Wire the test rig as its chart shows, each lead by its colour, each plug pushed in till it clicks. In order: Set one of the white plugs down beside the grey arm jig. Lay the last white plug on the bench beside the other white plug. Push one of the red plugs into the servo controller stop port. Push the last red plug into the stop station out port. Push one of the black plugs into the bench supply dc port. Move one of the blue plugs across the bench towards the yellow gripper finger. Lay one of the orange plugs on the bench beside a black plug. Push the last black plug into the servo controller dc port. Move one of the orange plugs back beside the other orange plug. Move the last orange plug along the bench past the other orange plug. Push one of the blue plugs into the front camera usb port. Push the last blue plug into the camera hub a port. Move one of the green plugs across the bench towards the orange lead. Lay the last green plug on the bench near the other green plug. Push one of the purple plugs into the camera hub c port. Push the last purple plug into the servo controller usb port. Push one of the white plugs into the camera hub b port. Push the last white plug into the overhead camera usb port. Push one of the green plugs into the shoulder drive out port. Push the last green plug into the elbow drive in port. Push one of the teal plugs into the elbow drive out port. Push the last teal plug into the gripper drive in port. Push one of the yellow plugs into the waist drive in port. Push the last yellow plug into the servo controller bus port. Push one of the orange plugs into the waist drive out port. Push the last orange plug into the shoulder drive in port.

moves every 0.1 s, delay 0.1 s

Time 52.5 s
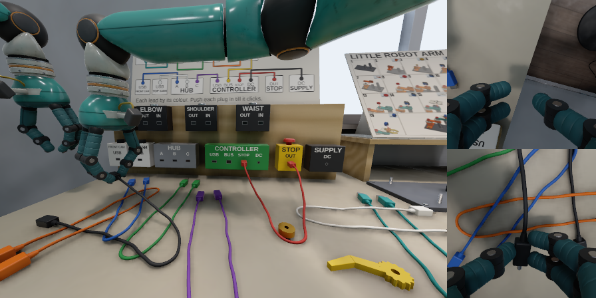C509 R441523326490599506452500413010t500487645i512514646m488512646e519465309 L396513339499599512401501487021t500519646i512482646m488482646e372450261 E491509

R523486511500518500500
R523487511499518500500
R523487511499517500500
R523488510500517499500
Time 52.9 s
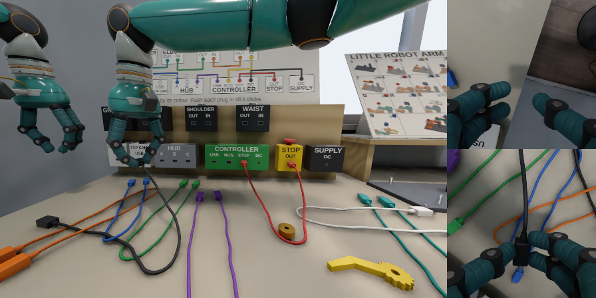C509 R451517331491599508430500429010t500487645i512514646m488512646e528460312 L396513339499599512401501487021t500519646i512482646m488482646e372451261 E491509

R523489509500517499500
R524490507500518500500
R525491506500518500500
R525492505500517500500e521491502
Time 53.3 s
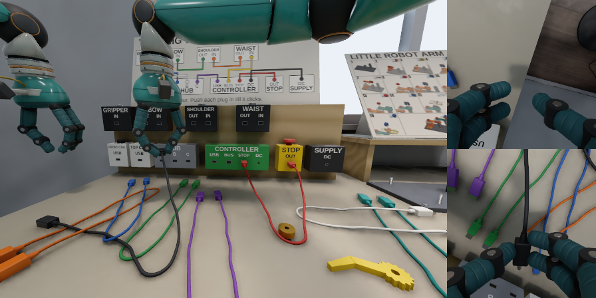C509 R462512334494599510413500450010t500487645i512514646m488512646e537457314 L396513339499599512401501487021t500519646i512482646m488482646e372451261 E491509

R525493503499517500500e521490501
R525494501499518500500
R526496500500518499500
R527498499500517499500
